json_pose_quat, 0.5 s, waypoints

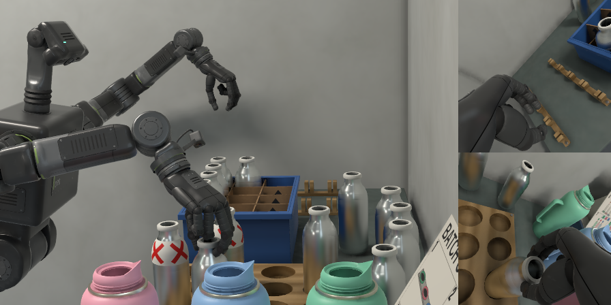R 556 -502 949, 0 0 -100, 87 -50 0, 33, tips 15 20 124, 24 68 126, 6 68 125, -10 40 66, -21 40 59. L 450 440 1054, 0 0 -100, -96 26 0, 26, tips 15 -27 124, 21 -68 126, 4 -67 125, -9 -33 67, -20 -33 62. Base. Camera 778 -1748 1384, -14 97 -21, 99 13 -5
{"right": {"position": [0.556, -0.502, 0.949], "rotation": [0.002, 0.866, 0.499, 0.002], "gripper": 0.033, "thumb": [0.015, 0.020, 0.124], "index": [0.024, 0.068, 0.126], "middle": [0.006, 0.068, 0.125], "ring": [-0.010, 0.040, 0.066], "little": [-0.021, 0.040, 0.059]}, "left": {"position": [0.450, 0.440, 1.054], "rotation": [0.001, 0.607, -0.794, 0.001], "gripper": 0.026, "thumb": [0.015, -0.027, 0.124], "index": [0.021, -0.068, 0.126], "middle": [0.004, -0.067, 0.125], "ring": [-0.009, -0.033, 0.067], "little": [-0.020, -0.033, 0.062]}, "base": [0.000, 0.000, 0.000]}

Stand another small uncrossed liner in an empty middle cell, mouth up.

{"right": {"position": [0.555, -0.502, 0.949], "gripper": 0.016, "thumb": [0.016, 0.036, 0.121], "index": [0.023, 0.060, 0.124], "middle": [0.006, 0.062, 0.123], "ring": [-0.010, 0.040, 0.063], "little": [-0.020, 0.040, 0.056]}, "left": {"gripper": 0.025, "thumb": [0.016, -0.028, 0.124], "middle": [0.004, -0.066, 0.124], "ring": [-0.010, -0.033, 0.068], "little": [-0.020, -0.034, 0.063]}}
